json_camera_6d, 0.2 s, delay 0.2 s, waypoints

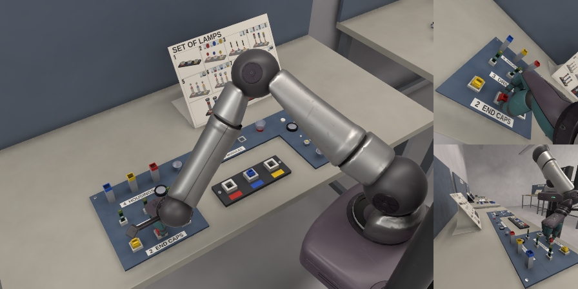R -159 234 1104, 3 71 70, -53 -59 61, 7, tips 15 31 124, 15 62 125, 7 44 70, -10 40 62, -21 39 55. Camera 962, -3 -71 -70
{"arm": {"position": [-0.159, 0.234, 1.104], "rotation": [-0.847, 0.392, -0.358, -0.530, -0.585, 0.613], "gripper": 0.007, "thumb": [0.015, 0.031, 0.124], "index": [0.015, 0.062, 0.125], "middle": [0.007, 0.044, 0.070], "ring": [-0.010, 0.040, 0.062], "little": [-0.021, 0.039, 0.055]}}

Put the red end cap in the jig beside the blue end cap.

{"arm": {"position": [-0.150, 0.194, 1.077], "rotation": [-0.847, 0.392, -0.359, -0.531, -0.587, 0.611], "gripper": 0.000, "thumb": [0.016, 0.041, 0.122], "index": [0.016, 0.053, 0.123], "middle": [0.007, 0.044, 0.065], "ring": [-0.010, 0.041, 0.058], "little": [-0.021, 0.040, 0.053]}}
